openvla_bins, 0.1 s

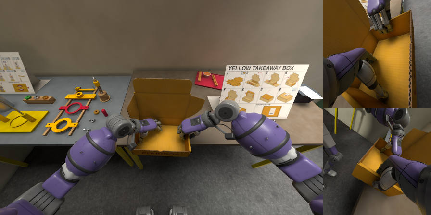R 122 143 517, 0 64 77, -100 -3 2, 10, tips 15 35 123, 21 60 124, 4 61 124, -12 63 121. L -55 144 566, 2 62 79, -80 48 -35, 96, tips 15 14 121, 21 -106 124, 4 -106 126, -13 -106 122. Base. Head -1 50. Camera 1320, 0 -65 -76

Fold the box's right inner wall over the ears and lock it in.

130 122 120 128 128 128 50 128 122 128 128 132 128 128 132 128 128 130 128 128 128 128 128 128 128 238 128 128 128 128 128 128 128 128 128 128 128 128 128 128 128 128 128
